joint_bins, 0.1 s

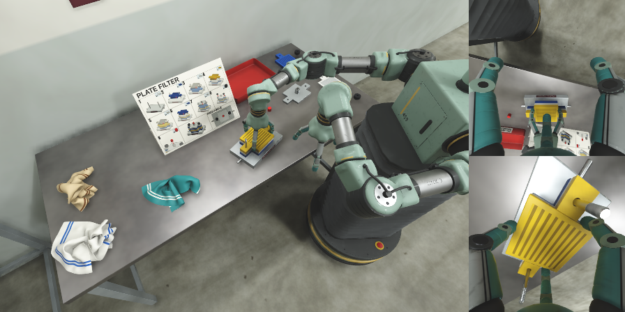R joints 87 16 -86 57 -130 110 49, 633 -123 73, 0 0 -100, -73 68 0, 114, tips 0 -60 147, 60 31 147, -60 32 147. L joints 94 20 -73 105 -133 137 112, 443 57 210, 0 0 -100, 22 98 0, 142, tips 0 82 147, 71 -41 147, -71 -41 147. Torso joints 354. Base. Camera 705 561 913, 3 -57 -82, -100 2 -5

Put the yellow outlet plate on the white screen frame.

128 127 128 127 128 128 127 138 128 120 129 143 136 130 113 136 130 128 128 128 128 128 128 128 255 128 128 128 128 128 128 128 128 128 128 128 128 128
